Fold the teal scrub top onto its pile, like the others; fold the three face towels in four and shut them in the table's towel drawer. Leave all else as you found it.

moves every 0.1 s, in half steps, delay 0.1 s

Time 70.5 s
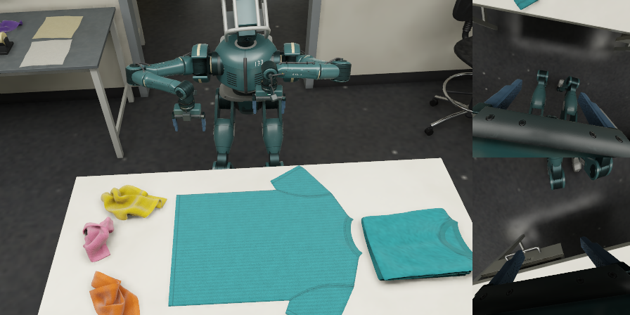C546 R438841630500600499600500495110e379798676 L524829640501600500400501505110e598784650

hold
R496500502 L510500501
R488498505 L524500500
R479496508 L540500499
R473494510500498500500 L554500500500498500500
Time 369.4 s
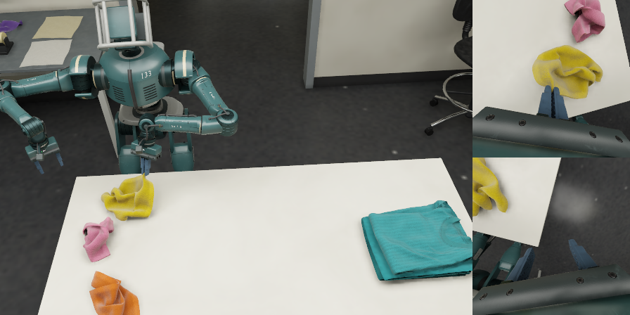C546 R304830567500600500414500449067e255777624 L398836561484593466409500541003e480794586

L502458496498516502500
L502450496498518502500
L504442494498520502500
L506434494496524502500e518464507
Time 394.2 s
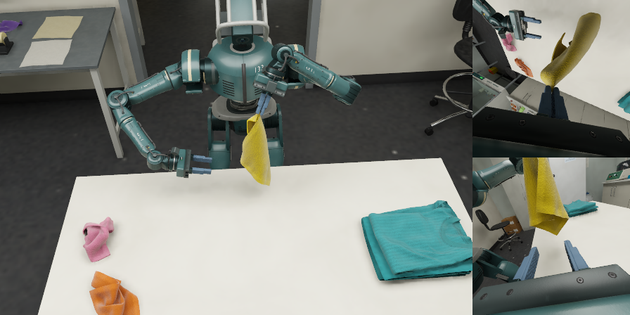C546 R464827562598517499499500400051e370794622 L511764560463581454593535487003e591764589

R510492500500512500497 L500502492504494504500
R510490500500514500500 L500502490504494504500
R512490498500516500500 L500502490504492504500
R512488498500518500500 L500502490504492504500
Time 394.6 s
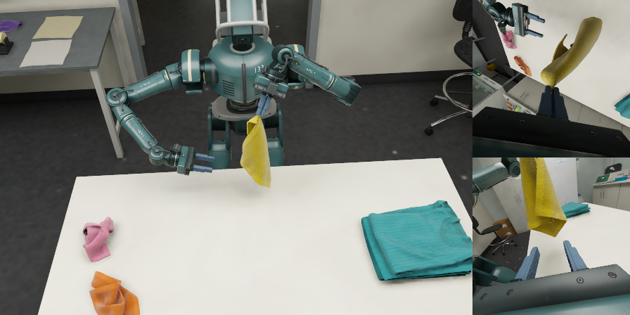C546 R466826562598517490489500401048e369793625 L511764559463581455592538493003e591764589

R514488498500520500500 L500502488506490506500
R514488500500522500500 L500502486508490506500
R514486500500522500500 L500502486508488506500
R514486498500524500500 L500502486506488506500
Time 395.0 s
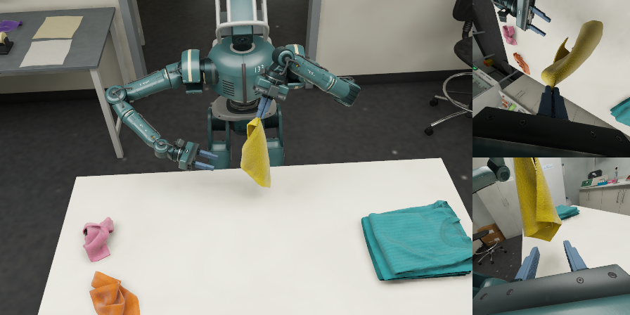C546 R469823562595517476475500403048e367792628 L511764556463582456591542500003e591765588

R516486498500524500500 L500502486506488506500
R516486500500522500500 L500502484508488506500
R514484500500522500500 L500502484508488508500
R514484498500524500500 L500502486506488508500
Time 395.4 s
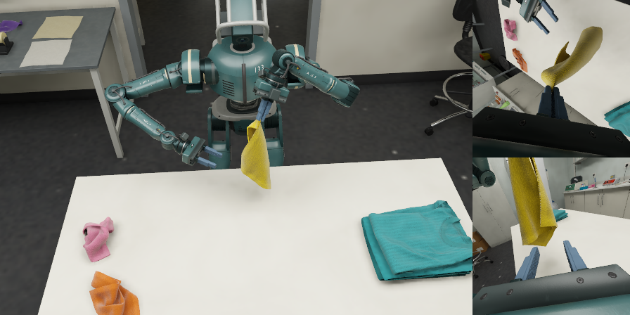C546 R472820562590517460459500409048e367792630 L511765553463582457589545510003e590765588

R514486500500522500500 L502502486506488506500
R514488500500520500500 L500502486508488506500
R514488500500520500500 L500502486508490506500
R512488500500520500500 L500502488506490506500
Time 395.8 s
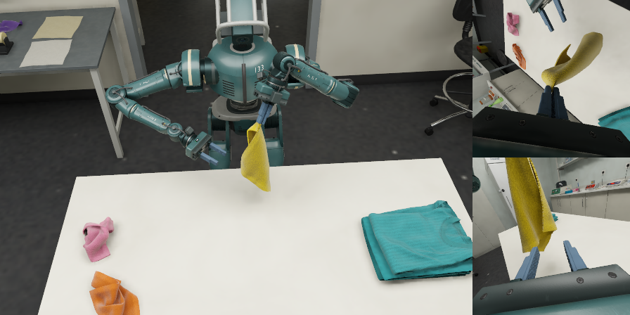C546 R475817562582517446445500416048e367795631 L511765550462583458585549520003e589766587

R510488500500518500500 L500502490504490504500
R510490500500516500500 L500502492504492504500
R508490500500514500500 L500500492504494504500
R508492500500512500500 L500500492504494504500
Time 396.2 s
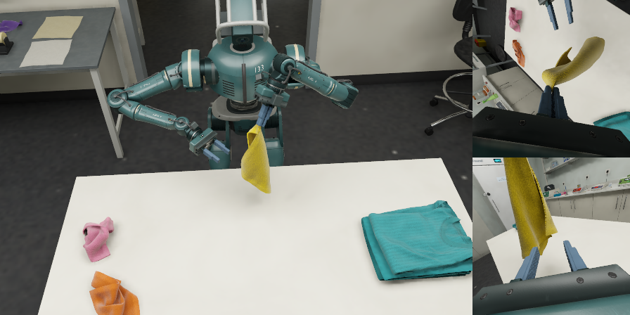C546 R478815562574517435434500425048e369799629 L511766548462583458582551527003e589766587

R506494500500510500500e510520490 L500500492504494504500
R504496498500508500500 L498502494504494504500
R504498496500506500500 L498502496
R502498496500504500500 L500500498
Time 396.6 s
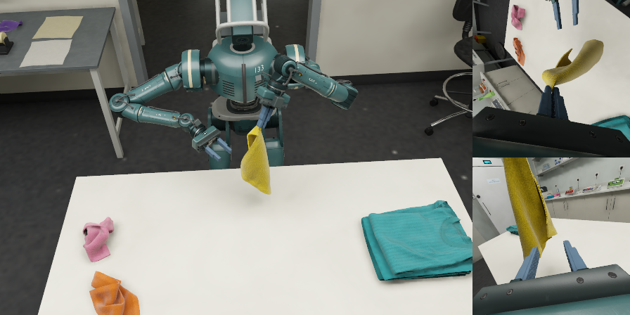C546 R479814562569517430429501430048e370802627 L511766546462583459579552532003e588767587

hold
hold
hold
hold
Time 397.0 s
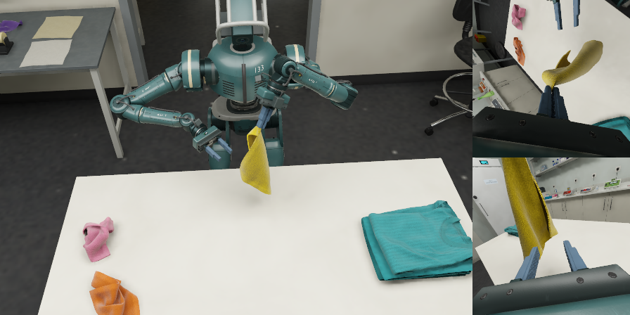C546 R479813561568517429428501431048e371803626 L511766546462583459579552532003e588767587

hold
hold
hold
hold
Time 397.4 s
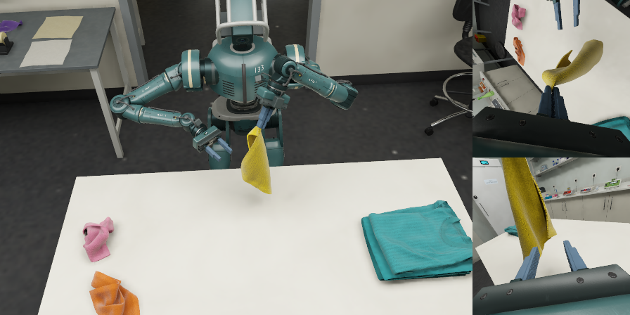C546 R479813561568517429428501431048e371803626 L511766546462583459579552532003e588767587

hold
hold
hold
hold
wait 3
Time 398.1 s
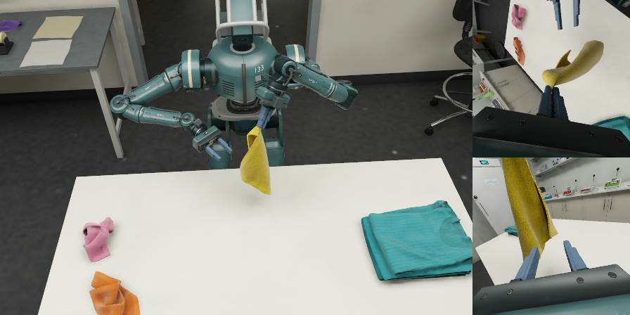C546 R479813561568517429428501431048e371803626 L511766546462583459579552532003e588767587

hold
hold
hold
hold
hold
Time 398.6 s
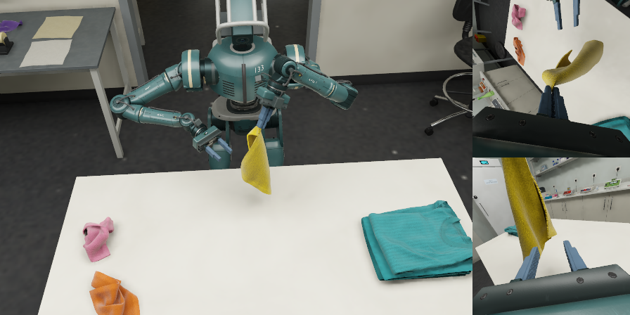C546 R479813561568517429428501431048e371803626 L511766546462583459579552532003e588767587

hold
hold
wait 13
R506500498500502500497
R510500496500504500495
